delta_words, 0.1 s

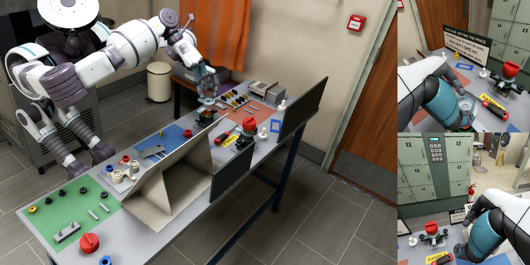R 58 580 1133, 47 87 16, 32 0 -95, 26, tips 21 26 153, 22 91 155, 9 54 93. L 95 741 1278, 19 85 -49, -94 2 -34, 25, tips 21 -25 153, 22 -86 155, 9 -56 79. Base. Camera 915, 4 60 80, 100 -6 0

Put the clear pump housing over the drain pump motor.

R right 1 away 1 open 1t500500500i500500500m500500500 L left 4 down 10 near 2 cw 1 close 16t500491499i501508499m500501501 B500500500
